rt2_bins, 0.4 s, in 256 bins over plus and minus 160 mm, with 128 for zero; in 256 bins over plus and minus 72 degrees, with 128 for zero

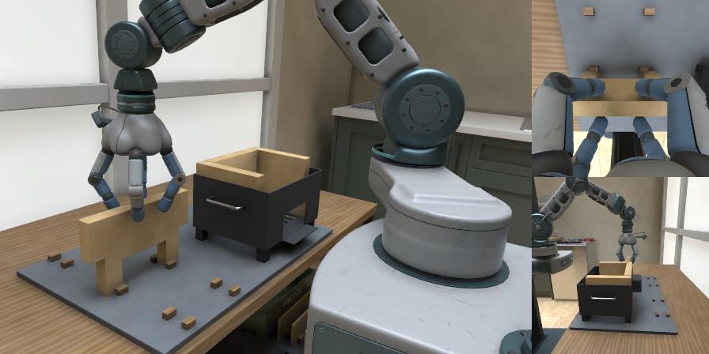R 540 31 891, 0 0 -100, -74 -68 0, 61, tips 0 -40 157, 39 0 157, 0 40 157, -39 0 157. Camera 12 535 1156, 47 -84 -28, -86 -50 6

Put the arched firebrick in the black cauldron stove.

0 128 128 127 128 128 128 192 128 138 128 118 128 128 128 118 128 138 128 128
